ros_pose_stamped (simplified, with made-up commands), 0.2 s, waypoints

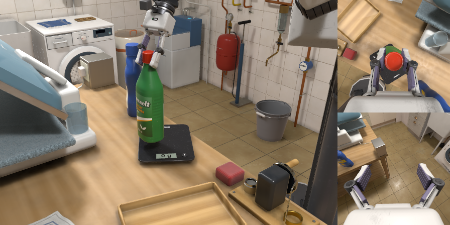R 606 -225 448, 80 38 -46, 44 -90 2, 96. L 500 558 299, 13 57 -82, 98 -21 1, 34. Camera 159 1383 589, 29 -85 -45, -95 -32 0
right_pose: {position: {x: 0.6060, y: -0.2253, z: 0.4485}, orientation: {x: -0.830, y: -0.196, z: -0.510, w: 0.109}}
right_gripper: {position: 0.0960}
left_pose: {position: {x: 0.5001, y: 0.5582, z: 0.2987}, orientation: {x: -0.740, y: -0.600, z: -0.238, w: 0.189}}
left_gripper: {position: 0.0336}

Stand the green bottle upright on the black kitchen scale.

right_pose: {position: {x: 0.6055, y: -0.2262, z: 0.4485}, orientation: {x: -0.830, y: -0.196, z: -0.511, w: 0.110}}
left_pose: {position: {x: 0.4830, y: 0.5163, z: 0.2877}, orientation: {x: -0.737, y: -0.606, z: -0.230, w: 0.189}}
left_gripper: {position: 0.0280}
